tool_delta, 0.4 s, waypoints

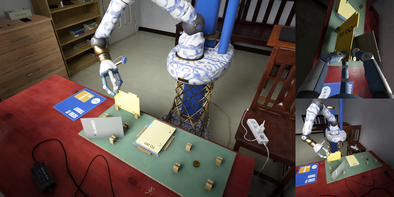R -153 503 709, 34 66 -66, -71 -28 -65, 7, tips 0 -3 145, 13 9 148, -13 9 148. Base. Camera 1377, -1 61 79, 100 2 0

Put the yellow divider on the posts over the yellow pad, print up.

R519497493496503523493t500510494i494489495m506489495 B500500500
